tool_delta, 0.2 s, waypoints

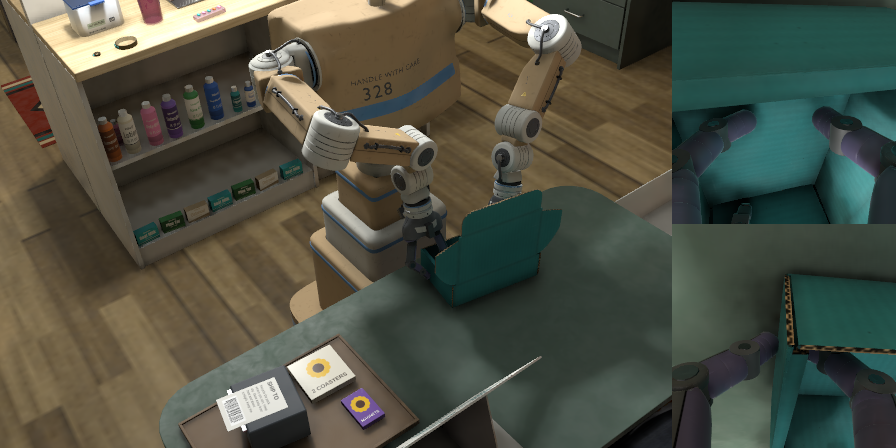R 103 1166 1221, 13 97 -22, 89 -2 46, 8, tips 0 -11 145, 0 13 147. L 254 1171 1252, -15 92 -36, 51 -24 -83, 37, tips 0 27 146, 0 -26 146. Base. Camera 1196, -6 64 77, 100 9 0

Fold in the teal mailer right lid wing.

R501503500501500500499t500499499i500500499 L503497510500500499501t500500500i500500500
